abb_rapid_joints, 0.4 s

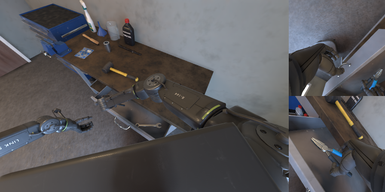R joints 66 -13 -114 64 40 -81 121, 476 113 860, 0 0 -100, 91 -42 0, 22, tips 14 16 90, 13 65 91, 6 37 53, -9 36 47, -18 35 43. L joints 55 83 -99 117 -96 35 -29, 357 278 908, 41 -78 -48, 35 -35 87, 34, tips 13 -16 104, 17 -62 105, 4 -63 105, -11 -63 102, -23 -65 92. Torso joints 844. Camera 120 -11 1498, 50 -11 -86, -21 -98 0
T_ROB_R: MoveAbsJ [65.5,-13.1,-114.2,63.7,40.0,-80.7,121.2], vmax, fine, tool0;
T_ROB_R: g_MoveTo 22.0;
T_ROB_R: Set_thumb [13.6,16.4,90.3];
T_ROB_R: Set_index [13.3,64.6,90.7];
T_ROB_R: Set_middle [5.7,37.3,52.7];
T_ROB_R: Set_ring [-8.8,35.8,47.1];
T_ROB_R: Set_little [-18.3,35.5,42.9];
T_ROB_L: MoveAbsJ [54.6,82.7,-98.6,116.9,-95.7,34.7,-28.9], vmax, fine, tool0;
T_ROB_L: g_MoveTo 34.5;
T_ROB_L: Set_thumb [12.6,-15.7,104.4];
T_ROB_L: Set_index [17.5,-62.4,105.1];
T_ROB_L: Set_middle [3.7,-63.1,104.7];
T_ROB_L: Set_ring [-10.7,-63.0,102.2];
T_ROB_L: Set_little [-23.3,-64.8,92.0];
Set_torso [844.5];

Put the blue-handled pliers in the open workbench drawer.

T_ROB_R: MoveAbsJ [52.8,-7.9,-109.3,61.1,24.8,-78.6,119.7], vmax, fine, tool0;
T_ROB_R: g_MoveTo 6.6;
T_ROB_R: Set_thumb [14.6,31.8,85.3];
T_ROB_R: Set_index [16.0,49.2,85.0];
T_ROB_R: Set_middle [5.7,36.8,53.4];
T_ROB_R: Set_ring [-9.0,36.0,46.8];
T_ROB_R: Set_little [-17.9,35.1,42.9];
T_ROB_L: MoveAbsJ [54.5,82.6,-98.6,116.9,-95.7,34.6,-29.0], vmax, fine, tool0;
T_ROB_L: Set_thumb [12.5,-15.3,104.2];
T_ROB_L: Set_index [18.3,-62.5,105.1];
T_ROB_L: Set_middle [3.8,-63.9,104.7];
T_ROB_L: Set_ring [-10.7,-63.4,102.3];
T_ROB_L: Set_little [-23.4,-64.6,92.1];
